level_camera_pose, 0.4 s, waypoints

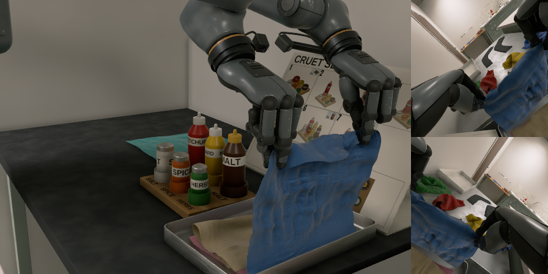R 96 202 596, 7 99 -11, 57 -13 -81, 0, tips 14 38 123, 24 49 124, 6 45 64, -14 42 56. L 253 201 711, 10 99 -12, -48 16 87, 0, tips 13 -41 124, 24 -50 125, 6 -45 64, -14 -43 56. Base. Camera 390, 0 28 96, 100 -1 0
R524550399507599489557487419000t500500500i500500500m500500500r500500500 L563550428510599488452516587000t500500500i500500500m500500500r500500500 B500500500

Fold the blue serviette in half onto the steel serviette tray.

R524539396510598485555482418000t505517494i499484493r500499501 L565538423511598485450518584000t506482494i499516492r500501501
